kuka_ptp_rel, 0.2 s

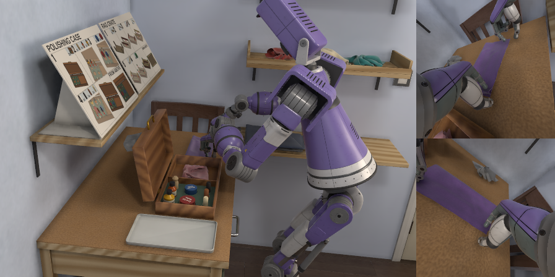R joints 38 52 -28 96 47 -51 9, 509 -300 19, 1 0 -100, 97 26 1, 17, tips 15 24 124, 15 69 125, 6 43 75, -10 40 66. L joints 50 9 -56 97 11 -71 28, 461 -87 20, 2 -1 -100, -86 52 -2, 16, tips 15 -25 124, 15 -68 126, 6 -44 74, -10 -40 66. Torso joints 464. Base. Camera -147 1474 826, 34 -85 -39, -92 -39 5

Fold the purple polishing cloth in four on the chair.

R: PTP_REL {A1 -1.16, A2 0.66, A3 0.81, A4 1.93, A5 -1.42, A6 -0.90, A7 2.59}
R: GRIP(18.0)
L: PTP_REL {A1 -0.43, A2 0.51, A3 0.12, A4 1.03, A5 0.29, A6 -0.60, A7 0.06}
L: GRIP(16.7)
